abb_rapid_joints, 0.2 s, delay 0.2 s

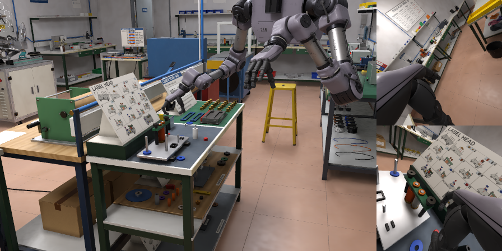R joints -30 30 113 -1 -52 55, 336 -433 934, 4 6 -100, 86 -51 0, 32, tips 16 14 110, 24 79 111, 5 44 74, -11 40 66, -27 38 59. L joints 14 27 138 -160 104 -171, 438 230 1195, 13 16 -98, -99 11 -12, 96, tips 15 12 123, 26 -105 124, 5 -106 125, -16 -106 122, -40 -102 103. Torso joints 627. Base. Camera 1345 1000 1424, -58 -76 -30, -79 62 -2
T_ROB_R: MoveAbsJ [-29.7,30.1,112.9,-1.2,-52.5,55.1], vmax, fine, tool0;
T_ROB_R: g_MoveTo 32.0;
T_ROB_R: Set_thumb [15.6,14.2,110.0];
T_ROB_R: Set_index [23.8,78.5,110.8];
T_ROB_R: Set_middle [5.0,43.8,73.9];
T_ROB_R: Set_ring [-11.3,40.0,66.2];
T_ROB_R: Set_little [-27.1,37.9,59.1];
T_ROB_L: MoveAbsJ [13.9,26.7,137.6,-160.2,104.2,-171.4], vmax, fine, tool0;
T_ROB_L: g_MoveTo 96.0;
T_ROB_L: Set_thumb [15.0,12.0,123.1];
T_ROB_L: Set_index [25.9,-105.4,124.4];
T_ROB_L: Set_middle [5.0,-106.2,125.3];
T_ROB_L: Set_ring [-16.1,-106.3,121.7];
T_ROB_L: Set_little [-39.7,-102.0,103.2];
Set_torso [626.9];
Set_base [0.0,0.0,0.0];

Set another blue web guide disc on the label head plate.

T_ROB_R: MoveAbsJ [-30.5,23.1,99.8,-5.2,-37.1,49.7], vmax, fine, tool0;
T_ROB_R: Set_thumb [15.6,14.4,110.0];
T_ROB_R: Set_index [23.7,78.5,110.8];
T_ROB_R: Set_middle [5.0,43.8,74.0];
T_ROB_R: Set_ring [-11.5,39.9,65.6];
T_ROB_R: Set_little [-27.1,37.9,59.2];
T_ROB_L: MoveAbsJ [13.9,26.6,137.7,-160.3,104.2,-171.5], vmax, fine, tool0;
Set_base [0.2,-0.1,0.0];
